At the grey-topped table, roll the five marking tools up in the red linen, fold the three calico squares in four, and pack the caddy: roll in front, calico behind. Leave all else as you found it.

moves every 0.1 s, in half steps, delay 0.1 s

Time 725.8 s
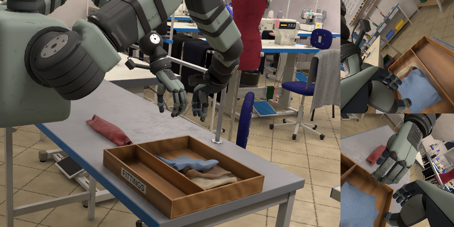C517 R533593547500600500471500596033t512517604i517562605m503562605r489562603e511500482 L511591550501600500423501564032t513483604i518438605m503438605r489438602e438504584

R513520491502486500500 L527522474504510496500i500501500m500501500
R515522489502486500500 L527524470505512494500
R513520489502486500500i500499500m500499500 L525524470505512494500t500499500r500501500
R513520489502486500500 L525524472504512496500
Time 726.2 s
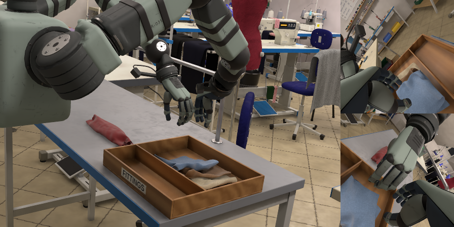C517 R536597545499600501462498592033t512517604i517562605m503562605r489562603e515505482 L517596545503600503429501570032t513483604i518439605m503439605r489438602e445508580

R513522489502484500500r500499500 L525524472504512496500i500499500
R517528488502480500500t500501500 L525524472505514494500i500501500
R519534486502478500500 L525528472505514494500
R519536486502482500500 L522528476504510496500i500501500
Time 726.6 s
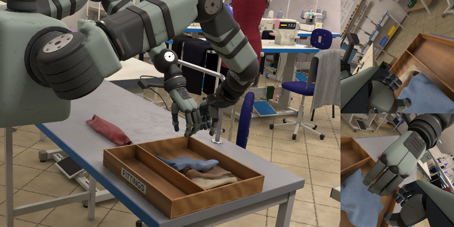C517 R540603543499600503449497586032t512517604i517561605m503561605r489561603e521514482 L523602539507600506436500577031t513482604i518439605m503439605r489439602e453513575

R517536488502490500500 L520530476
R511534489502494502500 L518532476504502498500
R509532489 L518532478504502498500
R507528491500498500500 L514528479504502498500
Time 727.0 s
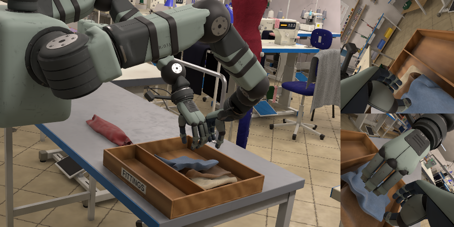C517 R543611541497600504443495582031t512518604i517561605m503561605r489561603e525522481 L528609534508599509439498579030t513482604i518440605m503439605r489439602e459519570

R505524492500496500500 L512524483504502498500
R501518494 L507518489
R500512496 L505512492502502498500
hold
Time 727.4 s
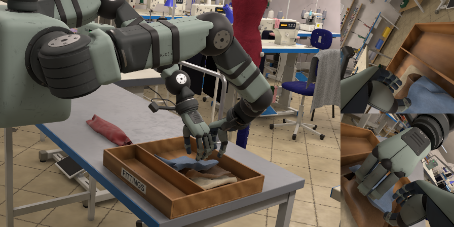C517 R545616539497600504441495581031t512518604i517561605m503561605r489561603e526527481 L531614531509599511440497580030t513482604i518440605m503439605r489439602e462522566

hold
hold
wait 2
R496498502 L496498502
R496498504
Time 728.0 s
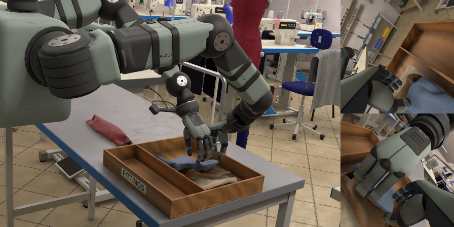C517 R545617539497600504441495581031t512518604i517561605m503561605r489561603e526527481 L532614531509599511441497580030t513482604i518440605m503439605r489439602e462522566

hold
hold
hold
L498504502
L498510502
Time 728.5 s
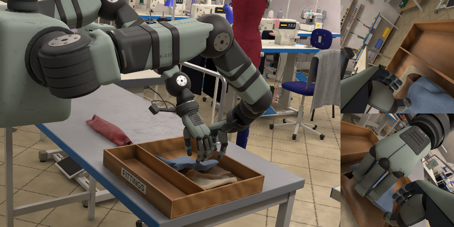C517 R545617539497600504441495581031t512518604i517561605m503561605r489561603e526527481 L532614531509599511441497580030t513482604i518440605m503439605r489439602e462522567

L498516500
L498520500
L498520500
L498516500
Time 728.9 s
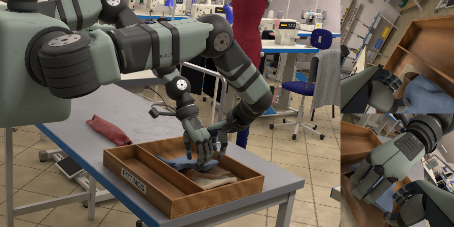C517 R545617539497600504441495581031t512518604i517561605m503561605r489561603e526527481 L532619531509599511441497580030t513482604i518440605m503439605r489439602e463526566

L498512502
L498508502
hold
hold
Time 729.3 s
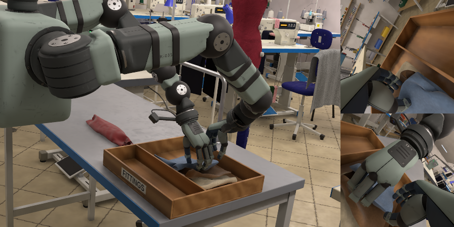C517 R545617539497600504441495581031t512518604i517561605m503561605r489561603e526527481 L532621531509599511441497580030t513482604i518440605m503439605r489439602e464527566

hold
L496500500
L498502500
L498504500
L496504500
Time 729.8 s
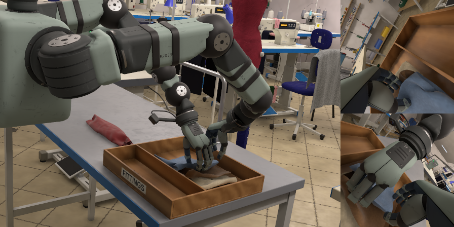C517 R545617539497600504441495581031t512518604i517561605m503561605r489561603e526527481 L532622531509599511441497580030t513482604i518440605m503439605r489439602e464528566

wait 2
Lt500499500i500501500m500502500r500502500
L498498502t500497500m500501500
Lt500492499i500503500m500502500
Lt500499500i500499500m500501500r500501500
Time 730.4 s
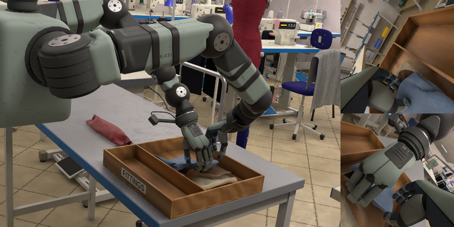C517 R545617539497600504441495581031t512518604i517561605m503561605r489561603e526527481 L532622531509599511441497580028t513481604i518440605m503440605r489440602e464528566

Lt500496500i500502500m500502500r500504500
L496498502t500502500i500501500m500501500r500501500
Lt500498500r500503500
Lt500494498i500504499m500502499r500504500
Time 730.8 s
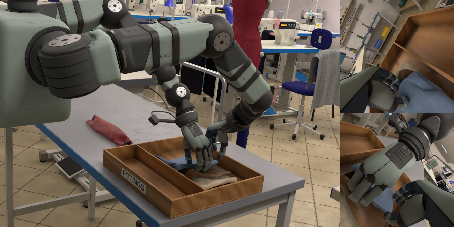C517 R545617539497600504441495581031t512518604i517561605m503561605r489561603e526527481 L532622532509599511441497580023t513478604i518442605m503442605r489442602e464528566

Lt500499500i500502500m500503500r500502500
L496498502t500499500i500501500m500501500r500503500
Lt500497500i500501500m500501500r500502500
Lt500501501i500501501r500499500
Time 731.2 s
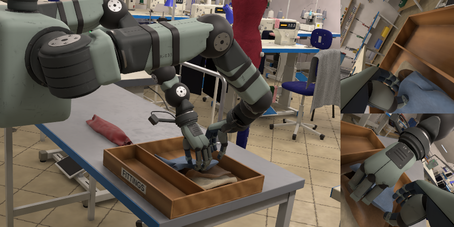C517 R545617539497600504441495581031t512518604i517561605m503561605r489561603e526527481 L532622532509599511441497580019t513476604i518444605m503444605r489446602e464528566

Lt500499500i500501500m500501500r500502500
Lt500502501i500499501r500499500
L496498502t500499500i500503500m500504500r500501500
Lt500498500i500502500m500499500r500503500
Lt500499500m500501500r500501500
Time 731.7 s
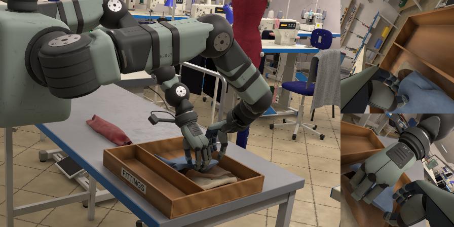C517 R545617539497600504441495581031t512518604i517561605m503561605r489561603e526527481 L532622532509599511441497580016t513475604i518446606m503446605r489446602e463528567

Li500501500r500501500
Lt500496499i500503499m500502500r500504500
Lt501491497i500506498m500503499
L496500502t501489497i500506498m500503499
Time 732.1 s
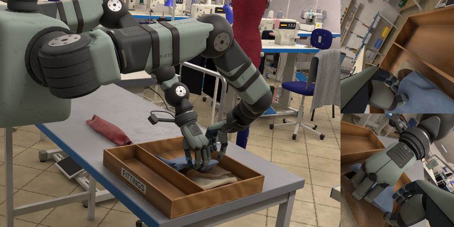C517 R545617539497600504441495581031t512518604i517561605m503561605r489561603e526527481 L532622532509599511441497580010t513471604i518450605m503447605r489451603e463528567

hold
L496498502t500496499
Li500502500m500502500r500501500
Lt500498499
L496498502t500497499i500503499r500501500
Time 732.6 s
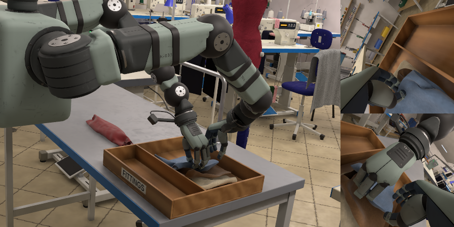C517 R545617539497600504441495581031t512518604i517561605m503561605r489561603e526527481 L531622532509599511441497580001t514465602i518453604m503450604r489453602e463528567

Lr500502500
Lm500501500
Li499503499
hold
L496500502
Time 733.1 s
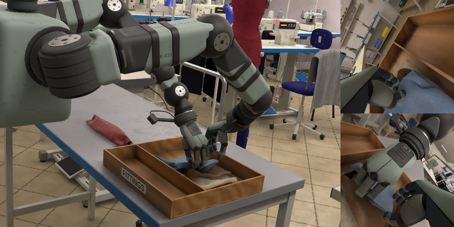C517 R545617539497600504441495581031t512518604i517561605m503561605r489561603e526527481 L531622532509599511441497580001t513465602i517453604m503450604r490454602e463527567

hold
Lt500496499i500504499m500501500
hold
L498498500
Lm500502500r500501500
Li500505499
Lt501495499
Lm500502499
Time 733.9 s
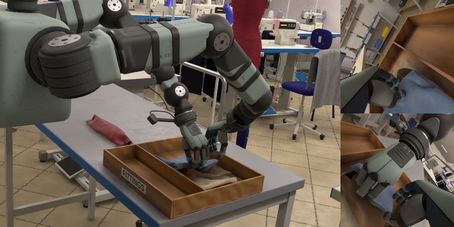C517 R545617539497600504441495581031t512518604i517561605m503561605r489561603e526527481 L531622533509599511441497580000t513465603i517453605m503451605r490455602e463528567

Lr500501500
L496496500t500494498i500506498m500502499
L498492500m500502499r500502500
L498486500e497500506
L498478498t500493498
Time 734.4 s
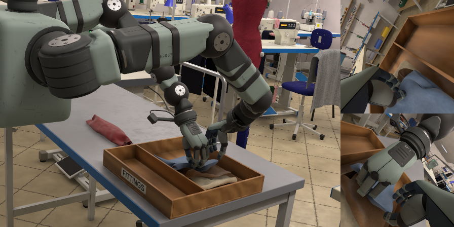C517 R545617539497600504441495581031t512518604i517561605m503561605r489561603e526527481 L531621532509599511441496580000t513465603i518453605m503452605r489457603e463527567

L498476498
L498480500
L498484498m500503499
L498488498
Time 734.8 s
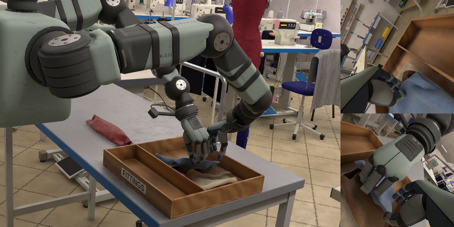C517 R545617539497600504441495581031t512518604i517561605m503561605r489561603e526527481 L531617532509599511441497580000t513465603i518453605m503452605r490457602e462524568

L498492500
Li499507498
hold
hold
Lt500492497i500507497r500501500
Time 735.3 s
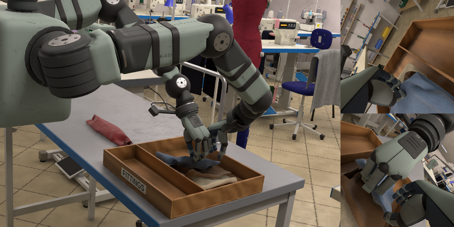C517 R545617539497600504441495581031t512518604i517561605m503561605r489561603e526527481 L531616532509599511441497580000t513465604i518453606m503452605r490458602e462524567

Lm501503499
hold
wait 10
R496502500
R496508498
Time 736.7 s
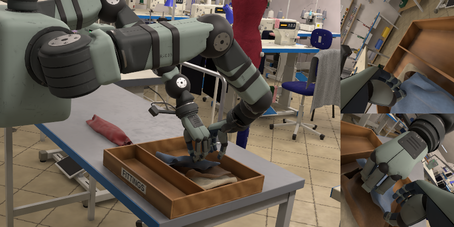C517 R545617539497600504441495581031t512518604i517561605m503561605r489561603e526527481 L531616532509599511441497580000t513465603i518453605m504452605r490458602e462524567

R498514498
R498516498
R496516500
R496518500
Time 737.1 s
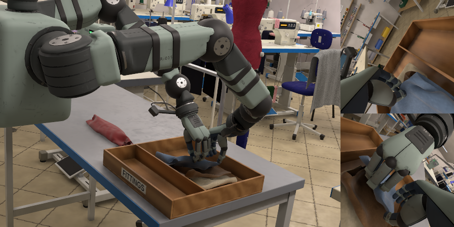C517 R545621539497600504441495581031t512518604i517561605m503561605r489561603e526530481 L532616532509599511441497580000t513465603i518453605m504452605r490458602e462524567

R496516498
R498512498
R498508500
R496506500
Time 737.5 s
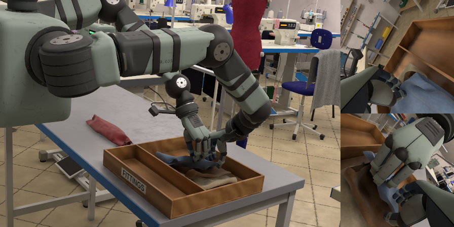C517 R545624539497600504441495581031t512518604i517561605m503561605r489561603e527533481 L531616532509599511441497580000t513465603i518453605m504452605r490458602e462524567

hold
hold
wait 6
R496500504
R493502505
